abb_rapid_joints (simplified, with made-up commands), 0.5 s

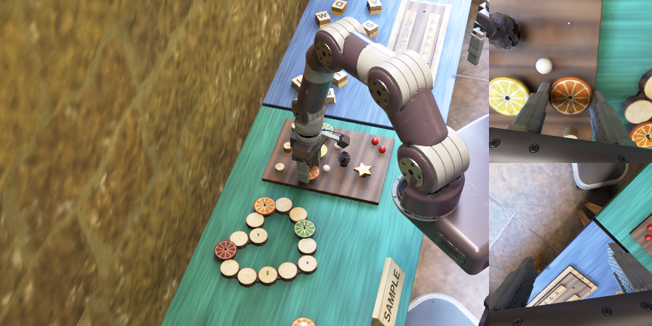R joints 18 7 9 133 0 30 -18, 313 -271 278, 0 0 -100, 0 100 0, 94. L joints 0 42 41 82 1 16 25, 432 191 44, -1 0 -100, -44 90 0, 54. Torso joints 852. Base. Camera -465 890 1376, 57 -33 -75, -56 -83 -7
T_ROB_R: MoveAbsJ [18.1,7.3,8.9,133.5,0.0,30.3,-18.2], v10, fine, tool0;
T_ROB_R: g_MoveTo 94.0;
T_ROB_L: MoveAbsJ [0.5,42.0,41.3,81.5,0.8,15.6,25.1], v10, fine, tool0;
T_ROB_L: g_MoveTo 54.2;
Set_torso [851.8];
Set_base [0.0,0.0,0.0];

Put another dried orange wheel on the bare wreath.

T_ROB_R: MoveAbsJ [18.1,7.2,8.9,133.5,0.0,30.3,-18.1], v10, fine, tool0;
T_ROB_L: MoveAbsJ [4.6,34.5,42.5,87.9,0.6,15.5,19.0], v100, fine, tool0;
T_ROB_L: g_MoveTo 52.3;
